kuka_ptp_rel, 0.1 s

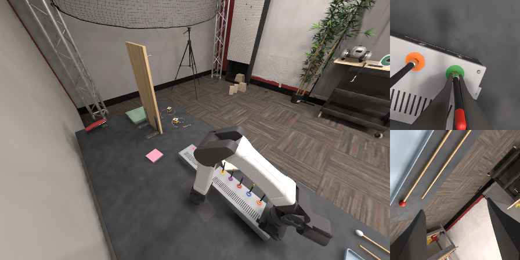R joints -9 -27 125 35 81 30, 363 -299 176, 74 4 -67, 37 81 46, 75. L joints 65 4 117 57 103 -101, 258 66 63, 21 6 -98, 26 -97 -1, 8. Camera -112 70 656, 44 63 -64, 82 -57 0

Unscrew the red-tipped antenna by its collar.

L: PTP_REL {A1 0.02, A2 0.15, A3 -0.17, A4 -0.12, A5 -0.04, A6 1.74}
L: GRIP(0.0)
